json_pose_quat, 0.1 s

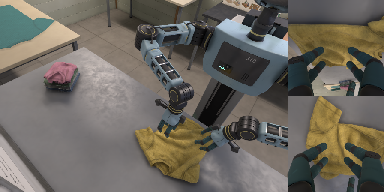R 457 -91 116, 7 0 -100, -100 0 -7, 36, tips 19 -26 131, 19 26 131, -19 26 131, -19 -26 131. L 367 55 73, 8 -46 -88, 100 2 8, 49, tips 19 33 131, 19 -33 131, -19 -32 131, -19 33 131. Base. Camera 883 51 787, -56 -38 -74, -64 77 9
{"right": {"position": [0.457, -0.091, 0.116], "rotation": [0.024, -0.708, 0.706, -0.023], "gripper": 0.036, "thumb": [0.019, -0.026, 0.131], "index": [0.019, 0.026, 0.131], "middle": [-0.019, 0.026, 0.131], "ring": [-0.019, -0.026, 0.131]}, "left": {"position": [0.367, 0.055, 0.073], "rotation": [0.198, 0.686, 0.686, -0.138], "gripper": 0.049, "thumb": [0.019, 0.033, 0.131], "index": [0.019, -0.033, 0.131], "middle": [-0.019, -0.032, 0.131], "ring": [-0.019, 0.033, 0.131]}, "base": [0.000, 0.000, 0.000]}

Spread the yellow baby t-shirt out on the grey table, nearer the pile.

{"right": {"position": [0.457, -0.090, 0.116], "middle": [-0.019, 0.027, 0.131], "ring": [-0.019, -0.027, 0.131]}, "left": {"position": [0.367, 0.056, 0.073], "gripper": 0.050, "middle": [-0.019, -0.033, 0.131]}, "base": [0.000, 0.032, 0.001]}
